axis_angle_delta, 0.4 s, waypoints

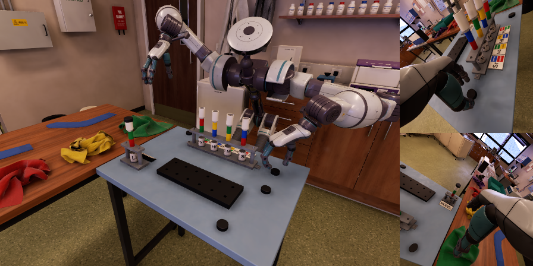R 658 -218 1151, 0 0 -100, 100 0 0, 119, tips 21 -14 152, 30 130 154, 6 130 155. L 641 380 902, -1 -1 -100, -70 71 0, 52, tips 22 -22 153, 34 -94 155, 9 -94 154. Camera 1387 544 1374, -73 -52 -45, -59 81 1

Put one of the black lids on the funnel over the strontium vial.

right position: 0.0 0.0 0.0
left position: 0.0 0.0 -0.9; rotation: -0.03 -0.99 0.15 0.1; thumb: 0.0 0.0 0.0; index: 0.0 0.0 0.0; middle: 0.0 0.0 0.0
